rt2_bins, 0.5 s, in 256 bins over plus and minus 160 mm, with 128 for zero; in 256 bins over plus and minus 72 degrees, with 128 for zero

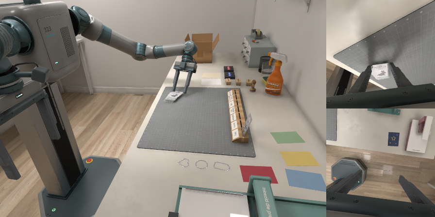R 366 -506 242, 0 0 -100, 0 -100 0, 128. L 575 326 28, -20 -55 -81, 94 -33 0, 64. Base. Camera 773 -828 564, -22 84 -49, 97 22 -7

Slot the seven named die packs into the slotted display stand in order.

0 128 128 128 128 128 128 0 128 128 128 128 128 128 158 128 128 128
